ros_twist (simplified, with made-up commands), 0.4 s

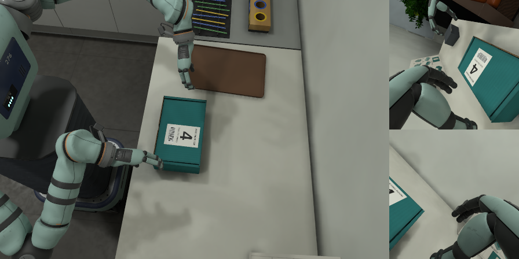R 494 -159 179, 38 0 -93, 93 0 38, 65, tips 12 0 105, 18 78 105, 3 78 106. L 585 138 199, 35 -7 -93, 0 100 -8, 60, tips 13 -3 105, 18 -76 105, 3 -76 106. Base. Camera 627 -389 941, -2 42 -91, 99 10 3

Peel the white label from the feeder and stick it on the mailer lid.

right_twist: {linear: {x: 0.001, y: -0.004, z: 0.001}, angular: {x: 0.00, y: 0.00, z: 0.00}}
right_gripper: {position: 0.065}
right_thumb: {thumb_x: 0.000, thumb_y: 0.000, thumb_z: 0.000}
right_index: {index_x: 0.000, index_y: 0.000, index_z: 0.000}
right_middle: {middle_x: 0.000, middle_y: 0.000, middle_z: 0.000}
left_twist: {linear: {x: 0.001, y: 0.004, z: 0.000}, angular: {x: 0.00, y: 0.00, z: 0.00}}
left_gripper: {position: 0.060}
left_thumb: {thumb_x: 0.000, thumb_y: 0.000, thumb_z: 0.000}
left_index: {index_x: 0.000, index_y: 0.000, index_z: 0.000}
left_middle: {middle_x: 0.000, middle_y: 0.000, middle_z: 0.000}
cmd_vel: {linear: {x: 0.000, y: 0.000}, angular: {z: 0.000}}
